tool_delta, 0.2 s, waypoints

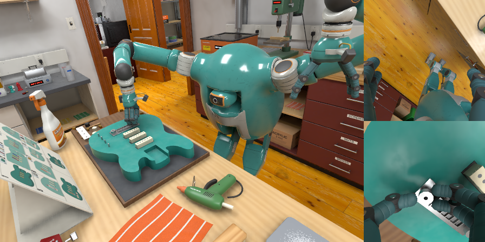R -262 465 882, 0 100 -1, -9 -1 -100, 19, tips 0 -18 129, 12 17 130, -12 18 131. L 361 263 570, 0 100 0, -99 1 13, 126, tips 0 75 145, 12 -74 147, -12 -74 147. Base. Camera 1397, -5 48 88, 99 11 0

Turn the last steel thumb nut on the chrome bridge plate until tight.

R499500501500500487490t500505500i500495500m500494499 L500500500 B500501500
